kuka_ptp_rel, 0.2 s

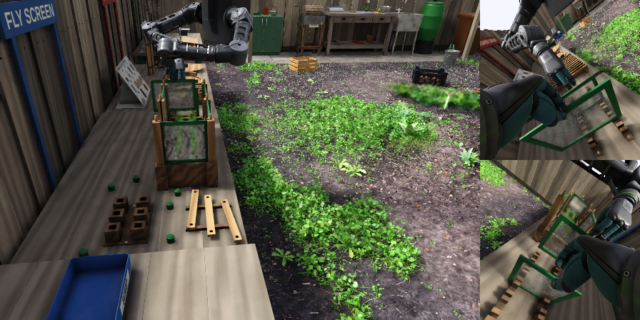R joints 70 21 -96 114 40 -53 43, 376 127 942, 5 6 -100, 47 88 8, 28, tips 15 25 124, 24 68 125, 6 68 125, -10 40 66. L joints 53 49 -52 89 108 -94 -85, 480 224 995, -4 -8 -100, 49 87 -9, 0, tips 16 -39 124, 24 -52 125, 6 -52 125, -10 -42 57. Torso joints 404. Base. Camera 1284 1883 1481, -54 -70 -47, -80 60 2

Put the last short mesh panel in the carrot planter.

R: PTP_REL {A1 -0.14, A2 -0.91, A3 0.12, A4 -0.90, A5 -0.01, A6 -0.06, A7 -0.05}
R: GRIP(28.7)
L: PTP_REL {A1 0.56, A2 -0.59, A3 0.07, A4 -1.58, A5 -0.18, A6 -0.72, A7 -0.72}
